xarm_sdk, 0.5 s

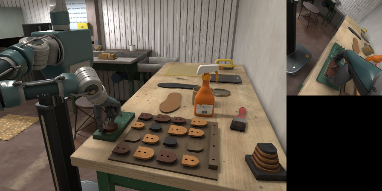R 335 -133 940, 0 -1 -100, -13 99 -1, 52, tips 15 12 124, 24 80 125, 7 80 125, -10 42 56, -22 41 51. Camera 781 -703 1314, -42 84 -35, 90 44 -3
arm.set_servo_cartesian([335.1, -132.6, 939.9, -179.6, 0.1, -172.6])
arm.set_gripper_position(464)
arm.move_thumb(15.3, 12.3, 124.4)
arm.move_index(23.9, 79.6, 125.3)
arm.move_middle(6.6, 79.8, 125.3)
arm.move_ring(-9.6, 42.0, 56.2)
arm.move_little(-21.8, 41.4, 51.3)

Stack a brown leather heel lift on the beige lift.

arm.set_servo_cartesian([335.0, -132.6, 940.0, -179.6, 0.1, -172.6])
arm.set_gripper_position(515)
arm.move_thumb(15.0, 9.4, 124.5)
arm.move_index(24.0, 83.2, 125.4)
arm.move_middle(6.7, 83.5, 125.6)
arm.move_ring(-9.8, 41.3, 56.4)
arm.move_little(-21.3, 41.0, 51.7)
